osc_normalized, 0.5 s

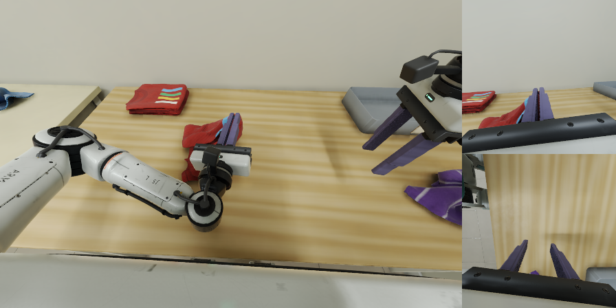R 376 -320 142, 0 0 -100, 99 -15 0, 60. L 486 12 148, 99 -17 0, -17 -98 14, 5. Base. Head 3 53. Camera 144 4 435, 60 3 -80, 5 -100 0

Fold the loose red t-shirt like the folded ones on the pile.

[0.000, 0.000, 0.000, 0.000, 0.000, 0.000, 0.06, -0.038, -0.078, -0.055, 0.052, 0.031, -0.026, 1.00, 0.000, 0.000, 0.000, 0.000, 0.000]
